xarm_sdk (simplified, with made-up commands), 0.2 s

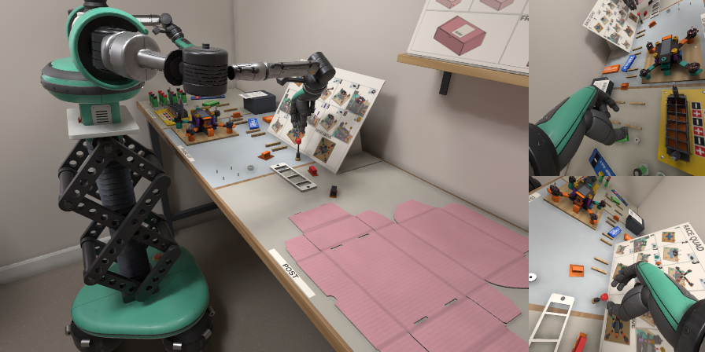R 517 -332 120, 1 0 -100, 23 97 0, 30, tips 15 24 124, 23 69 125, 7 69 125, -10 40 66, -22 39 59. L 385 354 184, 0 0 -100, -64 77 0, 21, tips 15 -22 125, 15 -72 125, 6 -44 75, -10 -40 66, -21 -39 60. Base. Camera -60 -1201 494, 41 78 -47, 89 -46 -1
right.set_servo_cartesian([516.9, -332.2, 120.1, -180.0, 0.4, 166.9])
right.set_gripper_position(262)
right.move_thumb(14.9, 24.4, 124.1)
right.move_index(23.5, 69.0, 125.4)
right.move_middle(6.5, 68.9, 124.9)
right.move_ring(-9.9, 40.3, 66.0)
right.move_little(-21.7, 39.1, 59.2)
left.set_servo_cartesian([384.8, 354.2, 184.4, -179.7, 0.0, -140.6])
left.set_gripper_position(188)
left.move_thumb(15.4, -21.6, 124.7)
left.move_index(14.9, -72.1, 125.3)
left.move_middle(6.3, -43.7, 74.6)
left.move_ring(-10.0, -40.0, 66.0)
left.move_little(-21.1, -38.9, 59.7)
base.move(0.0, 0.0, 0.0)

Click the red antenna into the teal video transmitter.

right.set_servo_cartesian([516.2, -332.9, 120.3, -180.0, 0.4, 166.8])
right.set_gripper_position(263)
right.move_thumb(15.1, 24.2, 124.1)
right.move_ring(-10.0, 40.4, 66.1)
right.move_little(-21.3, 39.5, 58.8)
left.set_servo_cartesian([384.1, 353.5, 185.0, -179.7, 0.1, -140.6])
left.set_gripper_position(184)
left.move_thumb(15.5, -21.6, 124.8)
left.move_index(15.1, -71.9, 125.3)
left.move_middle(5.4, -43.8, 75.2)
left.move_ring(-10.1, -40.1, 66.5)
left.move_little(-20.8, -38.9, 59.7)
base.move(-0.2, -0.2, 0.0)
